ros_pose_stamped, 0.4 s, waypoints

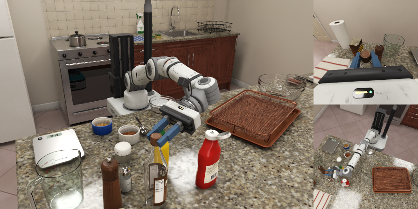R 840 -281 228, 24 -91 -35, -97 -26 1, 30. Camera 1319 -542 589, -79 43 -43, 47 88 1
pose: {position: {x: 0.8397, y: -0.2806, z: 0.2280}, orientation: {x: 0.653, y: -0.499, z: 0.451, w: 0.349}}
gripper: {position: 0.0304}

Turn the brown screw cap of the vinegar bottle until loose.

pose: {position: {x: 0.8402, y: -0.2820, z: 0.2179}, orientation: {x: 0.706, y: -0.423, z: 0.485, w: 0.296}}
gripper: {position: 0.0003}
